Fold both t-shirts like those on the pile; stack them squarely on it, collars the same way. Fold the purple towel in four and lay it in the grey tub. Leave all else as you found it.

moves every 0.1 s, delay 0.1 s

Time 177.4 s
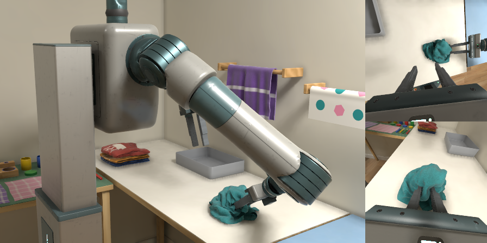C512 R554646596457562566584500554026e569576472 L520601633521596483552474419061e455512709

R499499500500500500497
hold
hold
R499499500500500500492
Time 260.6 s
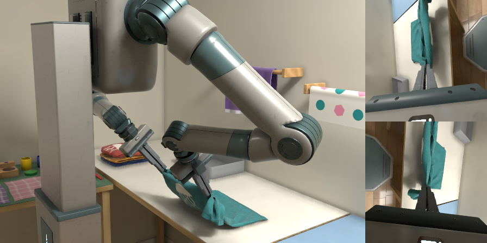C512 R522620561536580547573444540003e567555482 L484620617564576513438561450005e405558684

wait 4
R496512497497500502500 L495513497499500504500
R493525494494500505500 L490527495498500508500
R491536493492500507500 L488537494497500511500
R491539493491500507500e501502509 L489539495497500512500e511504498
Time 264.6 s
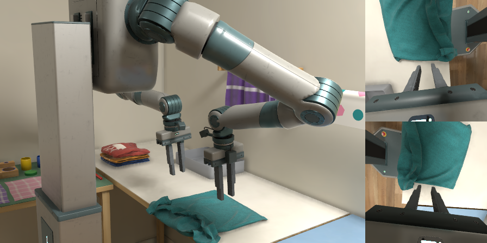C512 R539626568507600506583490555034e583536499 L499627629509600505417510446035e439549691

R542500525497500503500 L543501525498500504500e527487502
R542504525498500503500 L543504524498500503500
R541508525498500502500 L543508522499500502500
R541511525499500502500 L543511522499500502500
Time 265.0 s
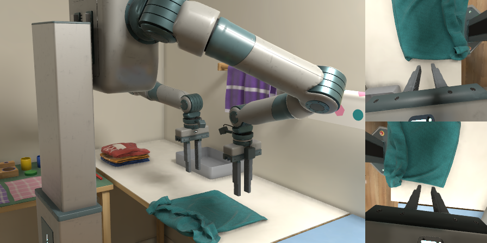C512 R554627577503600503583496555034e587529504 L514627638503600502416504446035e449545692

R539514524499500502500e502496521 L542514520499500502500
R533514521499500502500 L535514517499500502500
R525511516 L526511512499500501500
R514506509 L515506507
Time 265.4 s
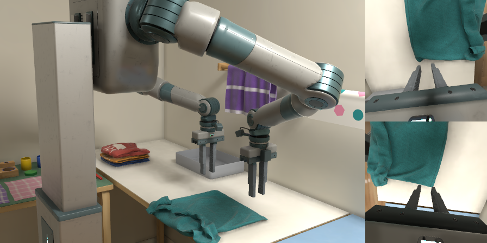C512 R567632585500600501583500555034e588528510 L528632644500600500416500446035e458544690

hold
hold
hold
hold
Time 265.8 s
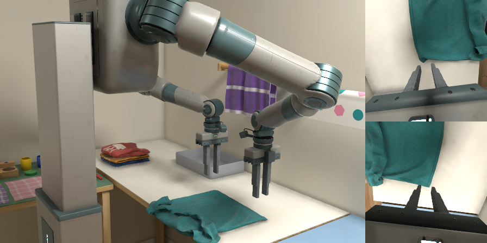C512 R570633587500600501583499555034e588528512 L531633646500600500416500446035e461544689

R499504498 L501503500
R499508497500499500500 L503508501500500500497
R498515495500497500500 L505514501
R499518495500496500500 L506518501
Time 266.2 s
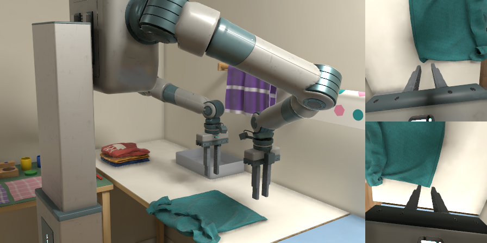C512 R570635586500600501583500556034e587529512 L532635646500600500416500446031e461545688

R499522495499496500500 L506521500
R499522496499496500500 L505522500
R499523497500496500500 L503523499
R499523499 L502523500
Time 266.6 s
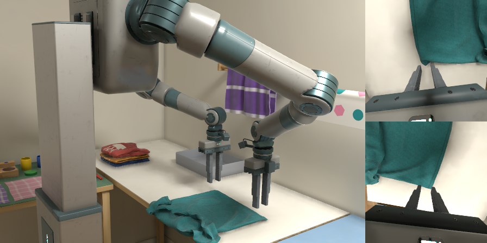C512 R569643585500600500580500560034e586532513 L534643646500600500416500446032e463548685

R499523499500498500500 L500523500
R498523499 L500522499
R499519499 L499519499
R499514499 L500514499
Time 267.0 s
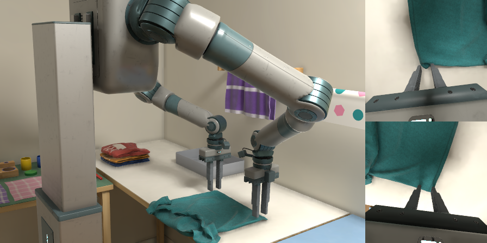C512 R569651585499600499579501562034e583537514 L534651646500600500416500446032e464551681

R499507500 L499508500
L499503499500499500500
hold
R500500499500500500497 L499499499500500500497
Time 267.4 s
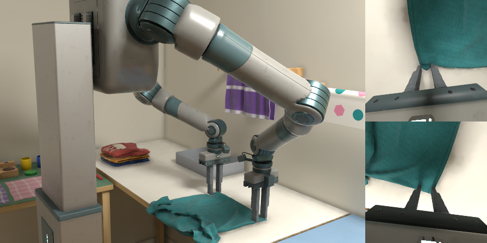C512 R569654585500600500579501562034e582539515 L534654646500600500416500445032e464553680

hold
hold
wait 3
R499500500 L500501500
R499501500 L500502500
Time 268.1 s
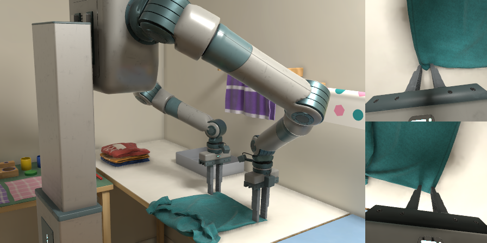C512 R569654584499600500579501562031e582539515 L534654646500600500416500445029e464553680

R499502500 L499503499
R499503499 L499502499
R499503499 L499502499
R499503499500500499496 L499502499500500499497
